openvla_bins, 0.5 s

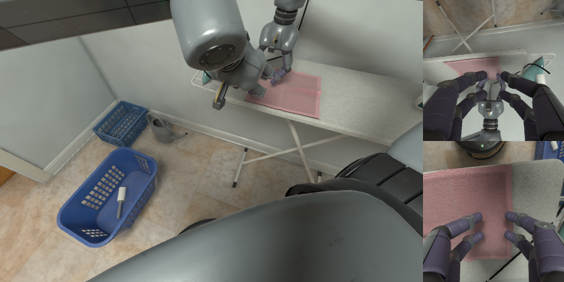R 210 -252 638, 1 55 84, -90 -36 24, 44, tips 22 -31 176, 22 33 177, -22 32 176, -22 -30 176. L 95 -164 453, 37 -10 92, -85 -43 29, 25, tips 22 22 176, 22 -22 176, -22 -22 176, -22 22 176. Camera 1313, 0 -56 -83

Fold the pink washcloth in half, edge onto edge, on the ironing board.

145 68 159 175 141 110 50 128 133 128 128 123 127 128 124 127 128 133 128 162 110 198 128 128 128 44 128 128 128 128 128 128 128 128 128 128 128 128
